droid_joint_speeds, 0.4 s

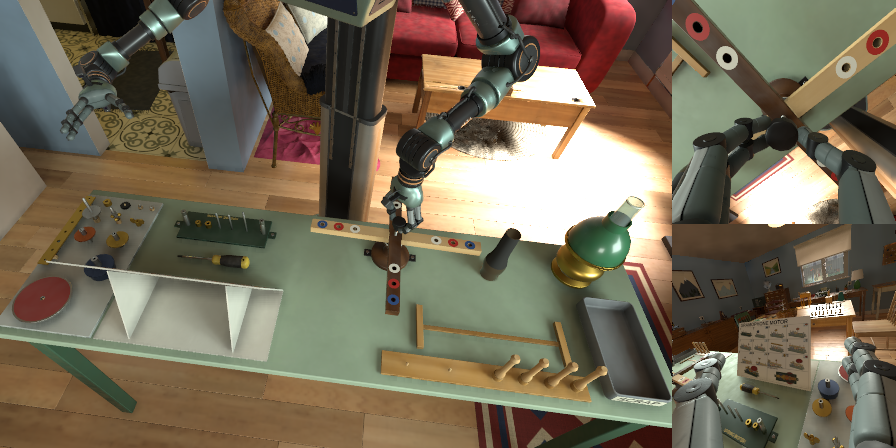R joints -4 41 63 139 -71 -13, 487 -375 318, 60 79 -7, 78 -61 -17, 126, tips 0 -75 146, 12 74 147, -12 74 147. L joints -42 32 121 24 -75 87, 199 333 156, 0 -1 -100, -32 -95 1, 26, tips 0 21 145, 12 -22 146, -12 -22 146. Torso joints 931. Base. Camera 858 525 916, -56 -32 -76, -55 84 5

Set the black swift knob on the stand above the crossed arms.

[0.00, 0.00, 0.00, 0.00, 0.00, 0.00, 0.00, 0.000, 0.000, 0.000, 0.000, 0.000, 0.000, 0.000, 0.000, 0.000, 0.00, -0.03, -0.01, -0.02, 0.00, -0.02, 0.91, 0.000, 0.000, 0.000, 0.000, 0.000, 0.000, 0.000, 0.000, 0.000, 0.000, 0.000, 0.000, 0.000]
